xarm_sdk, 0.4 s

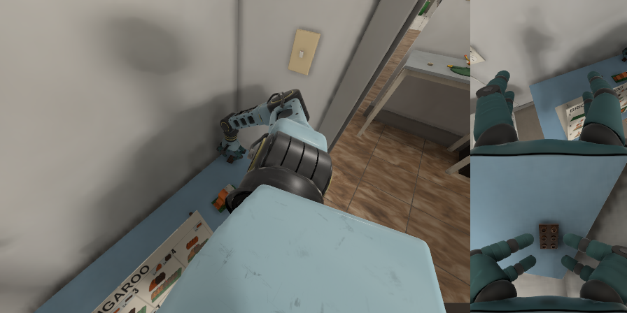R 329 -599 23, 0 0 -100, 100 -3 0, 36, tips 19 -26 111, 19 26 111, -19 26 110, -19 -26 111. L 423 236 438, 63 -52 -58, -63 -78 1, 112, tips 19 66 131, 19 -66 131, -19 -66 131, -19 66 131. Base. Head -67 50. Camera 83 -72 713, 25 -59 -76, -92 -39 0
right.set_servo_cartesian([329.0, -599.2, 23.0, -180.0, 0.2, 88.3])
right.set_gripper_position(276)
right.move_thumb(18.6, -26.3, 110.9)
right.move_index(18.6, 26.2, 110.6)
right.move_middle(-18.6, 26.1, 110.4)
right.move_ring(-18.6, -26.3, 110.7)
left.set_servo_cartesian([422.8, 236.5, 437.7, 178.7, -54.7, -37.8])
left.set_gripper_position(850)
left.move_thumb(18.6, 66.1, 131.0)
left.move_index(18.6, -66.2, 131.0)
left.move_middle(-18.6, -66.2, 131.0)
left.move_ring(-18.6, 66.2, 131.0)
base.move(0.0, 0.0, 0.0)
head.move(-66.8, 49.8)

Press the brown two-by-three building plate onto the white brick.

right.set_servo_cartesian([329.1, -596.1, 9.8, -179.9, 0.3, 87.8])
right.set_gripper_position(277)
right.move_thumb(18.6, -26.2, 110.8)
right.move_index(18.6, 26.1, 110.5)
right.move_middle(-18.6, 26.1, 110.5)
right.move_ring(-18.6, -25.7, 110.7)
left.set_servo_cartesian([422.8, 236.6, 437.6, 178.8, -54.7, -37.9])
head.move(-66.6, 49.8)
